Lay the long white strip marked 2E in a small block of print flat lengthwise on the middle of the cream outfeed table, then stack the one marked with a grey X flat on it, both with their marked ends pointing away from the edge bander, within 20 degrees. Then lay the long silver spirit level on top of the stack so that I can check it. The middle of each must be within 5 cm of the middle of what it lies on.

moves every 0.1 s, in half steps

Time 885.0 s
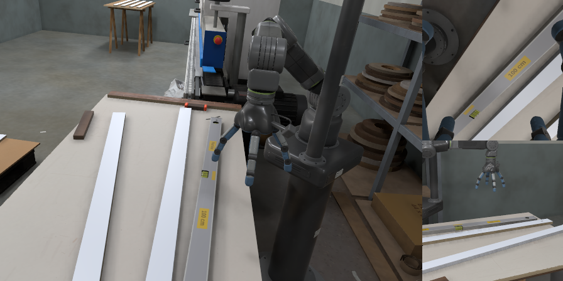C526 R532595424501600498401502516150t500414647i586500647m500586647r414500647e553537515

hold
R489502502499502504500t500506500i494500500m500494500r506500500
R469506507497504507500t500512500i489500500m500489500r511500500
R441512513494506515500i489500500m500489500r511500500
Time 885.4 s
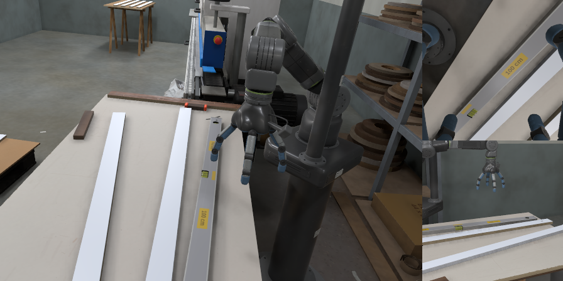C526 R529595425499600497402499518139t500423647i578500647m500578647r422500647e553536515

R415518519492510520500t500509499i490500499m500490499r510500499
R400524521491512524500t500506500i489500500m500489500r511500500
R390526524490514526500t500506500i489500500m500489500r511500500
R385526524489514528500t500506500i495500500m500495500r505500500
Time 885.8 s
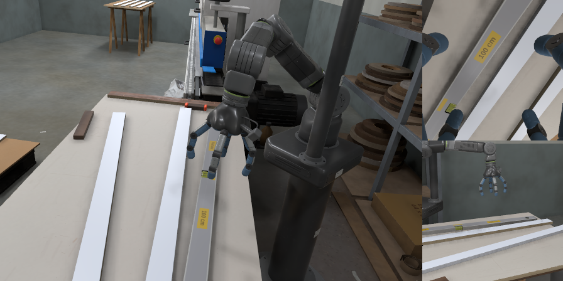C526 R510600429483598492404486526118t500431647i565500647m500565647r435500647e551536520

R385526526489514528500t500507500i496500500m500496500r504500500
R385526524489512528500t500499500
R385528524489512528500t500505501i484500500m500484500r516500500
R386528522489512528500t500499500i498500500m500498500r502500500
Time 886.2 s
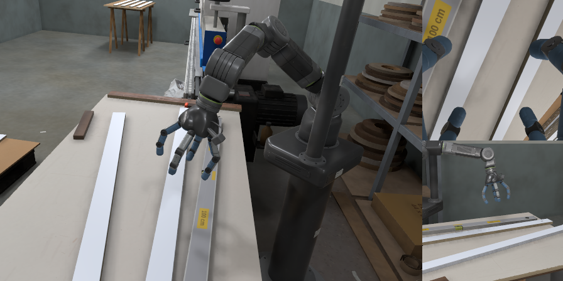C526 R488604433465593487411471535106t500436647i557500647m500557647r443500647e549538524

R385528524489514528500t500503500i498500500m500498500r502500500
R386528522490514526500t500502500i506500500m500506500r494500500
R385530524490514526500t500502500
R386530522490512526500
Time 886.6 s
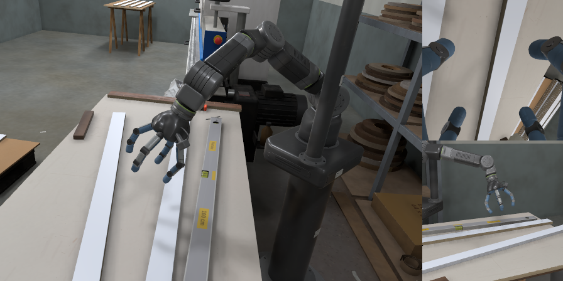C526 R467610438450585486420460544107t500438647i561500647m500561647r439500647e546542524

R386530522489512528500
R388530523489512528500
R386530522490512526500
R385532524490512526500
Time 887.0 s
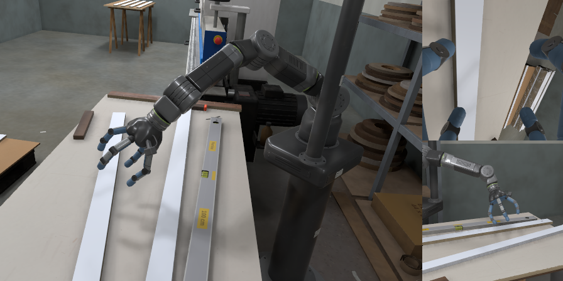C526 R445615442435575485431451553107t500438647i561500647m500561647r439500647e542549523

R386534522490512526500
R388534523491512524500
R389534521491512524500
R400530519492510520500
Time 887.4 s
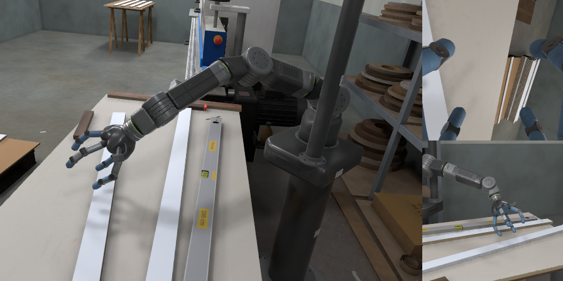C526 R425621447424563487443444561107t500438647i561500647m500561647r439500647e538561517

R417526515493508519500
R444516510495506513500
R472510506
R490502503
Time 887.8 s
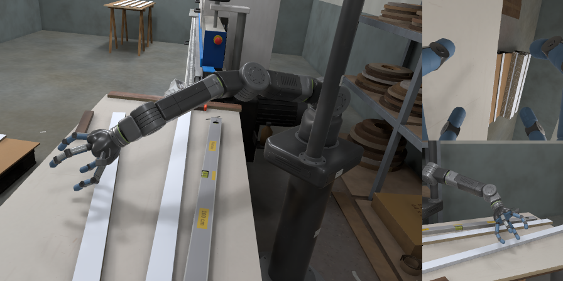C526 R415623449419558487449442564107t500438647i561500647m500561647r439500647e537572512

hold
hold
R499502497
R494514498
R488532497
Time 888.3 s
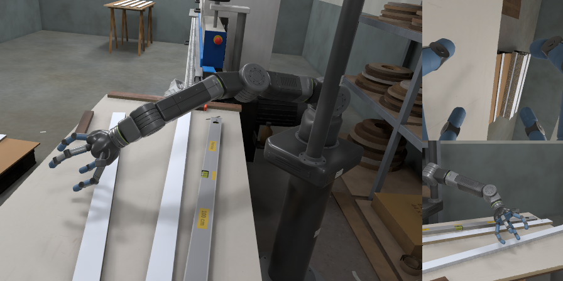C526 R415624448419557487449442564107t500438647i561500647m500561647r439500647e537573511

R484550498
R484560496
R491558496501498503500
R498546499
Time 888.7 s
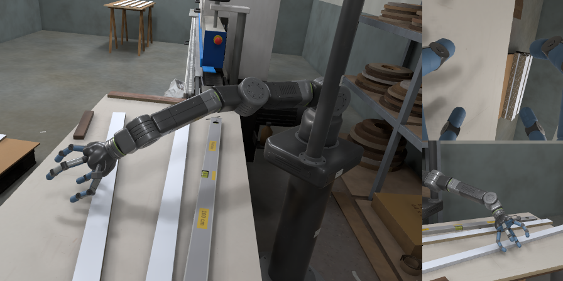C526 R412634448419557487449442564107t500438647i561500647m500561647r439500647e538584507

R513526501
R526512504
R539504509501502498500
R546504509
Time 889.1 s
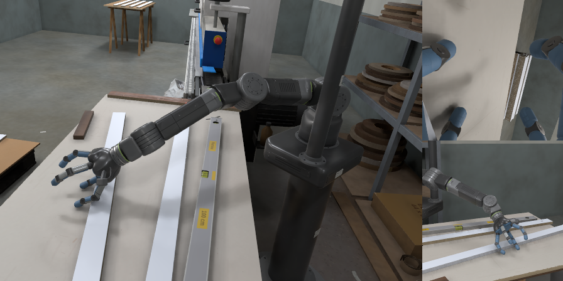C526 R416637448418556487450441563107t500439647i561500647m500561647r441502647e537578511

R549504506r497498499
R550506509t500499499r496497499
R550506509r495496499
R550506509r494496499
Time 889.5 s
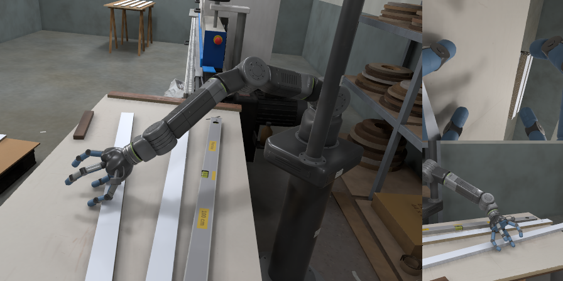C526 R424636450419557488449441563106t500439647i561500647m500561647r442502647e537567516

R549506506r493496499
R549506506t500498500r493495499
R546506507498500499500r493495499
R543502506r493495499
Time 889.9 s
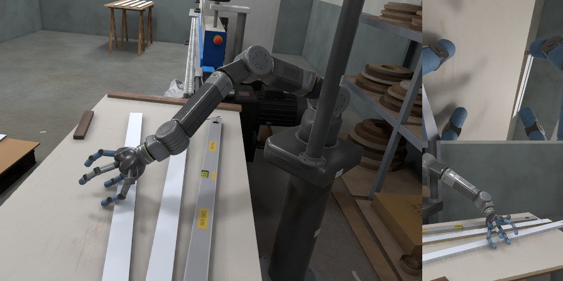C526 R433636451419557488449441563107t500438646i561500647m500561647r440501647e539559519

R529484503r493495499
R515464500499500497500r493495499
R517446505501500492500
R529446514505500483500t500501500r501501500
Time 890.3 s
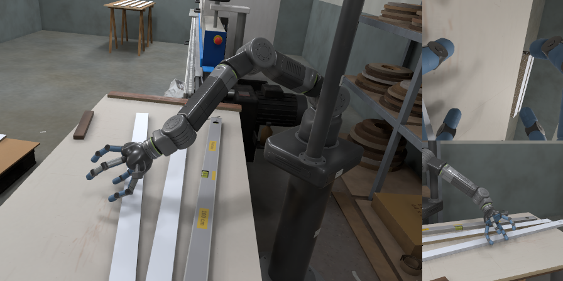C526 R437631452420559487448443563108t500437646i561500647m500561647r434496646e541553522

R548460521506498472500r504503500
R554476526507498466500r504503501
R560488528508498462500r503502501
R562494528508498462500
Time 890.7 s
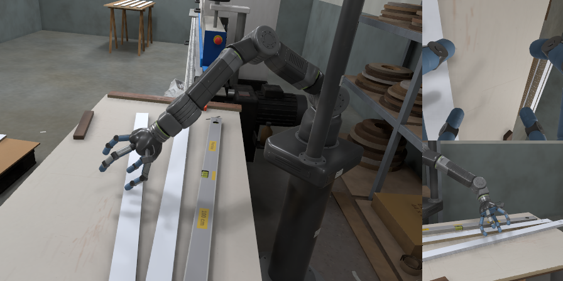C526 R447626456433573489437451560107t500438646i561500647m500561647r437499646e543545528

R561496526508496462500
R558496527508496464500
R551496522508496469500
R540498518506498474500
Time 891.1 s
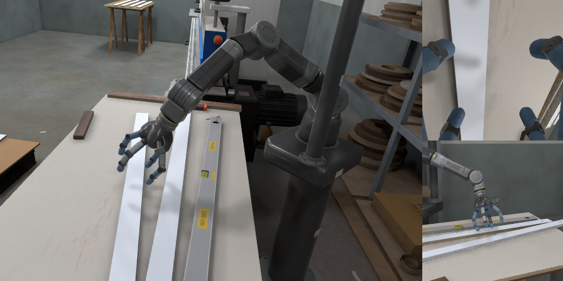C526 R458626461451587492426463557107t500438646i561500647m500561647r438500647e544543534

R524500509504500484500
hold
R502500501501500498500
hold
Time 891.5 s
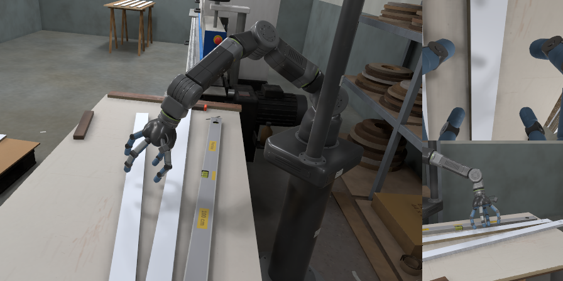C526 R461626462457590493424468556107t500438646i561500647m500561647r438500647e544543535

hold
R492508499501502492500
R486516499502502484500t500504500i495500500m500495500r506500500
R477528498504502474500t500501501i500500499m500500499r501500500
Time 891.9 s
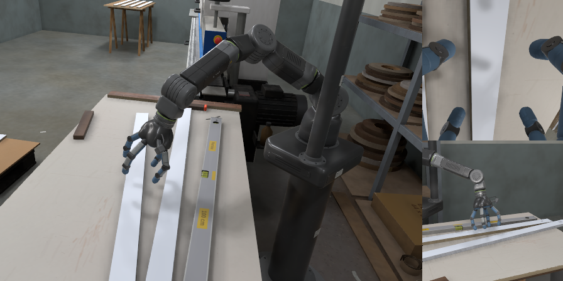C526 R460628462463593494422472556104t500440646i560500647m500560647r440500647e542546534

R475532497506502468500i501500500
R474538494505502465500t500498500
R476538495504502467500
R482546497505502472500
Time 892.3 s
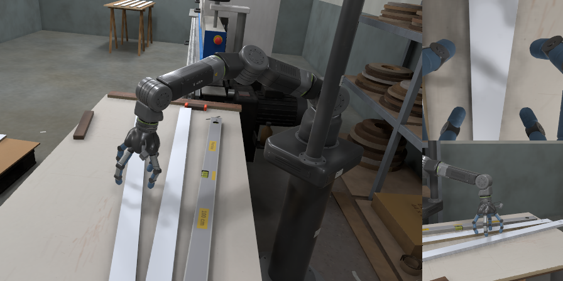C526 R456634462483599497418488556107t500438647i562500647m500561646r439500647e536561524

R488558497504502478500
R494562500503502486500
R497550501
R497532501
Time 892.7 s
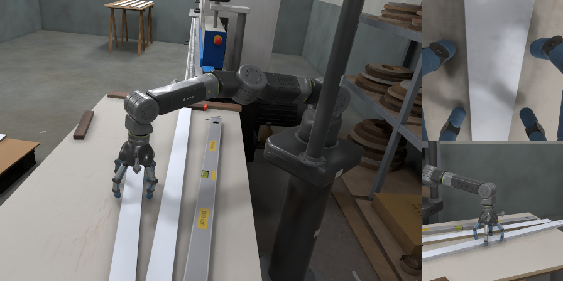C526 R455644462492600499418494557107t500438647i562500647m500561646r439500647e536575514

hold
Rr499501500
hold
hold
Rt500506500i496500499m500494500r506500500
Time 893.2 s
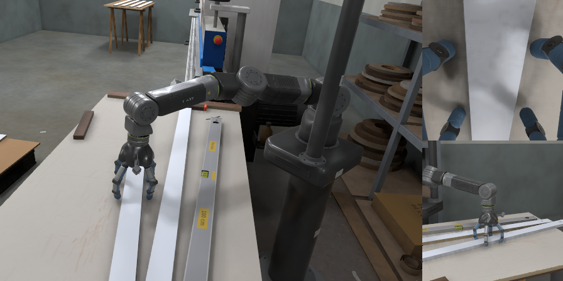C526 R455645462492600499418494557106t500439646i562500647m500561646r439500646e536576513

R498508499t500511500i490500499m500488500r511500500
Rt500512500i489500499m500487500r513500500
Ri488500500m500487500r513500500
Rt500510500i500500501m500488500r512500500
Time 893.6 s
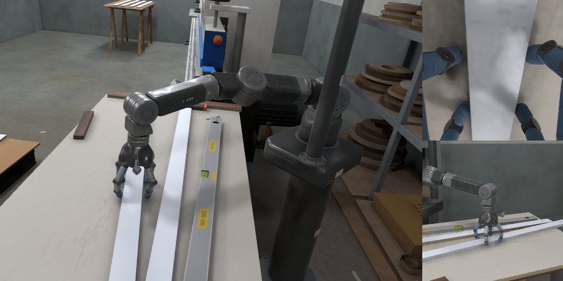C526 R456645462492600499418494557085t500448646i553501646m500549646r449500646e536576513

Rt500511500m500501500r512500500
Rt500512500r499500500
Rt500512500m499503500r498501501
Rt500502499i493499499m499492499r505500499
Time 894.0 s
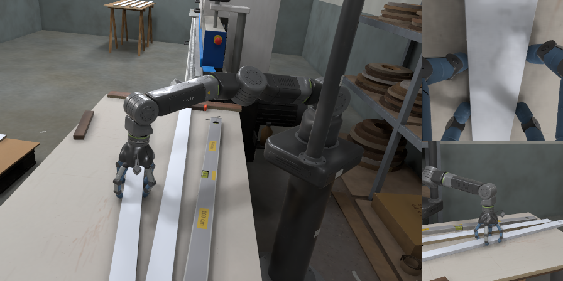C526 R456645462493600499418494557076t500458647i555501647m501550646r452500646e536576513

Rt500509497i479499496m500477495r520500496
Rt500517494i466500492m500465490r533500491
Rt500522493i466499491m498466489r534502489
R497500501t500522493i472494492m493471490r528507491
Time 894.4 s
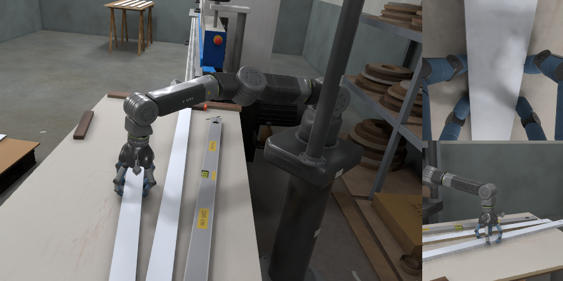C526 R456645462493600499418495557065t500459645i543508645m508540645r463492644e536576514

R497492501t500521494i478487494m488474491r522512493
R497478501t500520494i479484494m487474491r521515493
R496460500t500521493i478482494m486473491r521516493
R496446499i479481493m485473490r521517492
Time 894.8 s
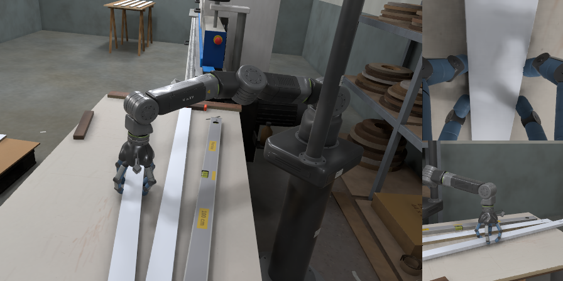C526 R455643462492600499418494557064t500459645i542509645m508540645r463492644e536575514

R499440497i478479493r521518492
R501450498i478477493m484473490r522519492
R500466500t500520493i479476492m483473490r522520491
Ri479475492m482473490r522521491
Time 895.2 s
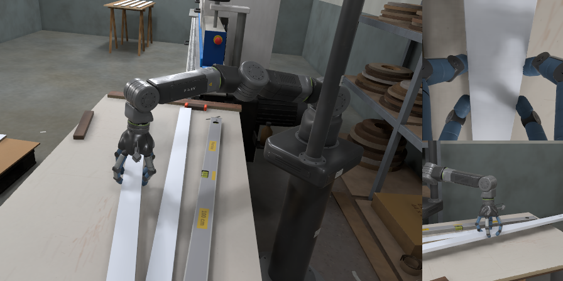C526 R455635462491600499418493557064t500459645i543508645m508540645r463493645e537572513

Rm481473490r522522491
Rm480473490r523523490
hold
R500494506m479473489r523524490
R500490517500502500500
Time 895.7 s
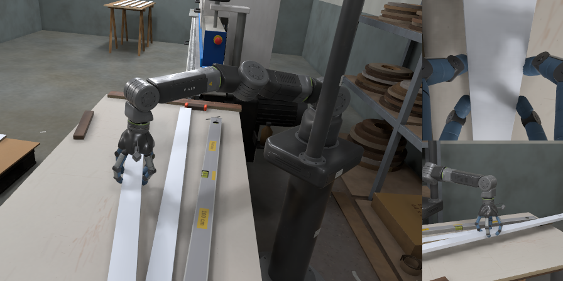C526 R455635462491600499418493557065t500459645i543507645m508540645r463493645e537572513

R498486533500504500500m477472488
R497482546498508499500
R496482561498510499500
R495482573498512499500
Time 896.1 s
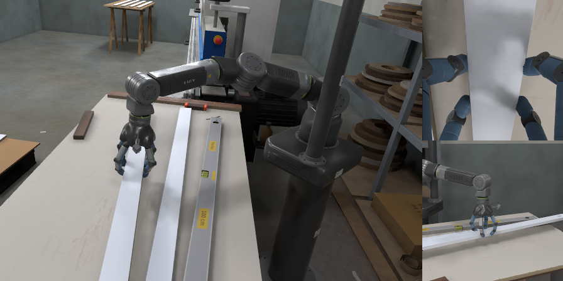C526 R455633471492600499421494561065t500459645i543508645m507540645r463493645e535567522

R494486581501512498500
R493490585499512497500
R494498586499512497500
R494508586501514498500e503480559
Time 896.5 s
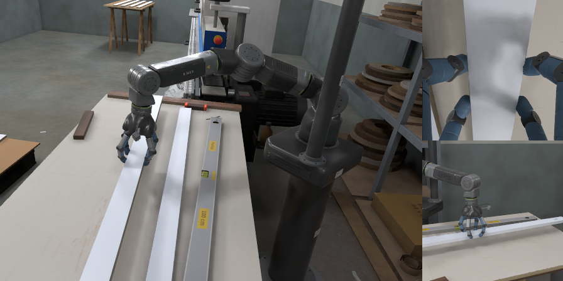C526 R454632487493600500426495567065t500459645i543508645m507540645r463493645e535562535

R496526569501510498500e501490546
R496544543500506500500e498506527
R498552521t501520493m476472488r524523489e494516515
R500546504e494518504
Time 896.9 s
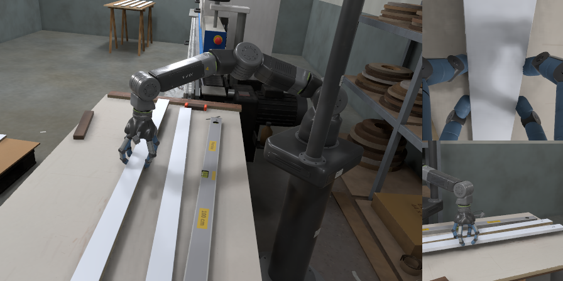C526 R453641494493600500429495570065t500459645i543508645m507540645r463493645e535563541

R500534500500500500500e496514500
R500520500e498510499
R500512500e498506499
Re500502500
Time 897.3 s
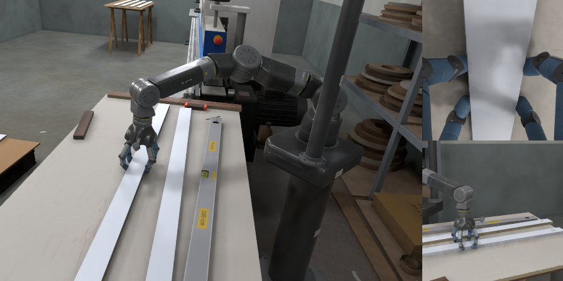C526 R453645495493600500429495570066t500459646i543508645m508540645r463492645e534565541

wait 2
R500502500t500512497i487487497m488482495r515512496
Rt500501500i499499500m499498500r501501500
R500500500t500499500i501500500m500501500r499500500
R501498498t500499500i502499500m499502500r498501500
Rt500498500i502499500m498502500r498502500
Rt500498500i502499500m499502500r497502500
Rt500492500i508496501m496509501r488504501
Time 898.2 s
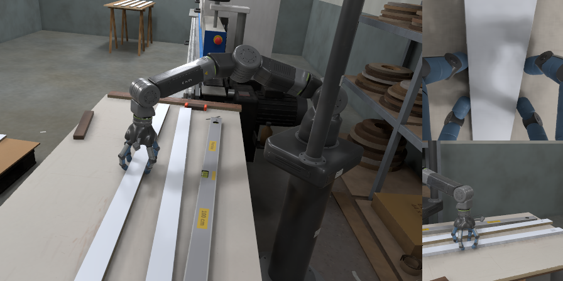C526 R453645494493600500429495570072t500455646i546509645m508544646r459493645e534565541

Rt500485500i515493501m496516501r481504501
Rt500489501i513493501m493514501r484506501
Ri506495500m495507500r492504501
R500496500i500498500
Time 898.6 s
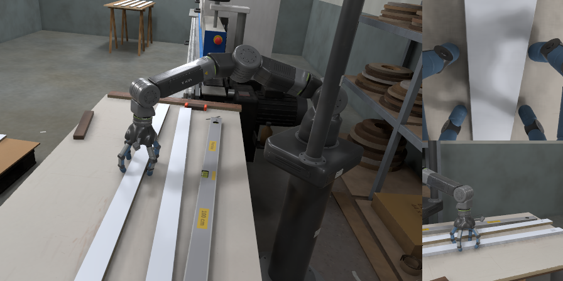C526 R453645494493600500429495570098t500443647i558501647m501557647r444499646e534565541

R500478500t500495500i503499500m499504500r494502500
R502452501499500502500
R504420500500500506500t500496500
R511400500500498511500r498500500
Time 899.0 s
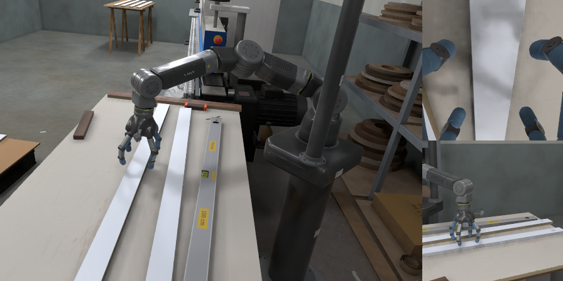C526 R454635494491600500429494570106t500439647i561501647m500561647r438500646e535561542

R527406496501498520500
R548424493501496526500
R571452489501496530500
R585474486500496532500e576392536
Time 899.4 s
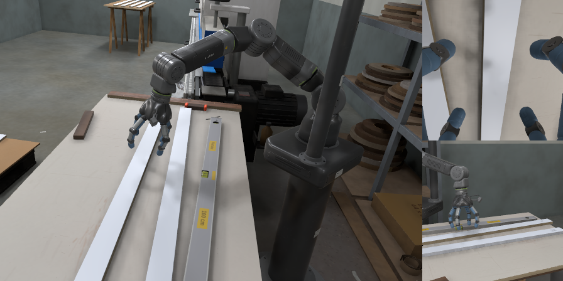C526 R462622493474597500429481568106t500438647i561501647m500561647r438500646e544544550

R599496483501496530500
R611512481499496523500
R612522482500498515500
R600524485
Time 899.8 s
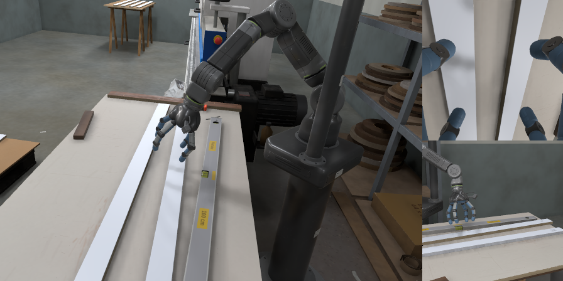C526 R481623489460592500432470567106t500438647i561501647m500561647r438500646e558527552

R573520488
R541512494
hold
R503500499
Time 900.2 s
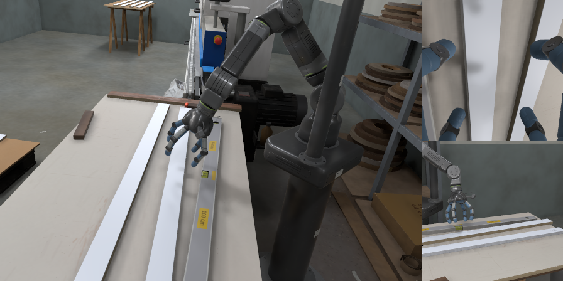C526 R488625488460592500432470567106t500438647i561501647m500561647r438500646e563523551

hold
hold
R496508499500500494500
R492516499500500485500
R485528500500500472500
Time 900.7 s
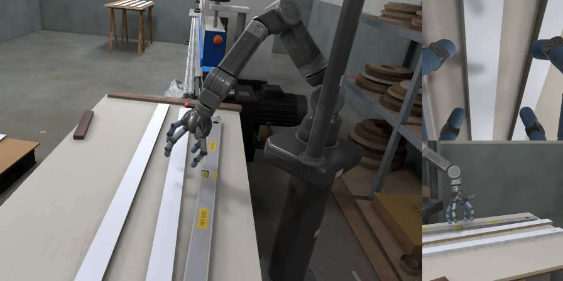C526 R488627488464593500431473567106t500438647i561501647m500561647r438500646e561525551

R481536499500500466500
R479544498500500461500
R481548499500500461500
R487558501501500470500
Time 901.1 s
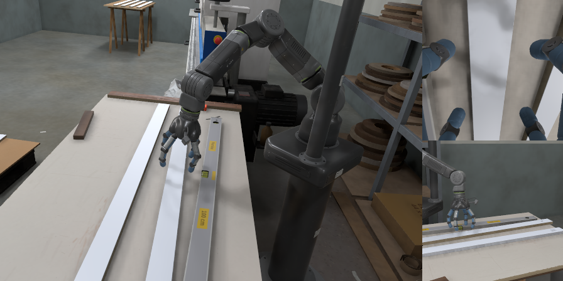C526 R485634488486599500426489567106t500438647i561501647m500561647r438500646e549538553

R494566500501500481500
R498558499499500491500
R499540502
R500520500
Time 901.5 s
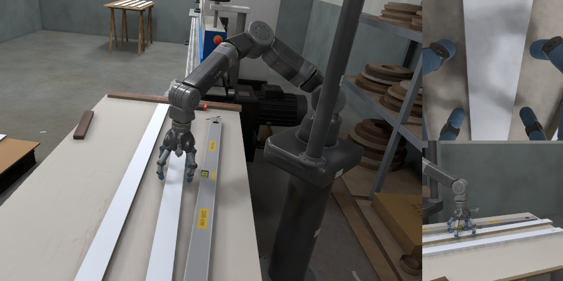C526 R484644488495600500426496567106t500438647i561501647m500561647r438500646e543546552

hold
hold
hold
Rt500507500i495499500m500495500r506500501
Rt500512500i489499500m500489500r512500501
